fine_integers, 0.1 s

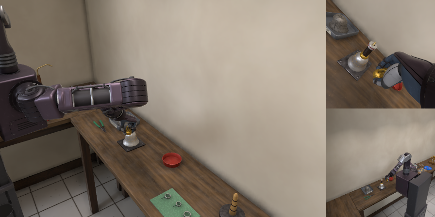R 439 -131 129, 0 0 -100, 100 -2 0, 20, tips 12 22 104, 20 54 105, 4 56 105, -8 34 49, -18 33 44. Base. Camera -146 -967 768, 62 64 -46, 72 -69 1
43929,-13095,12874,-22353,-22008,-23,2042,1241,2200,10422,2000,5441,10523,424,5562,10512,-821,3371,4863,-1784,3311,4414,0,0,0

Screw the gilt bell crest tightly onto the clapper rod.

45038,-11988,14820,-20454,-23768,-12,600,1555,5030,9254,1759,3892,9940,436,4114,9908,-830,3426,4815,-1763,3356,4363,0,-6,0
